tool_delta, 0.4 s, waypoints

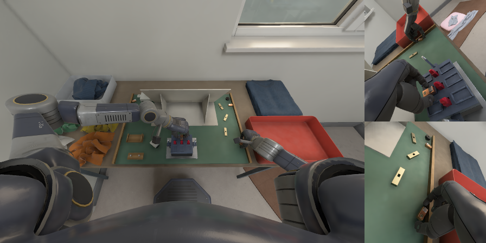R 336 647 264, 0 100 0, 26 0 97, 23, tips 15 20 125, 15 73 125, 6 43 74, -10 40 66, -21 39 60. L -3 571 263, 6 100 0, -100 6 -5, 8, tips 16 -30 124, 15 -62 126, 6 -45 64, -10 -42 57, -22 -41 52. Base. Head 0 58. Camera 1472, 0 85 53, 100 0 0

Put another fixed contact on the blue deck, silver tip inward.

R500500500500500500493t500506500i500496500m500500500r500500501l500500500 L500500500500500500504t500503500i500499500m500500500r500500500l501501501
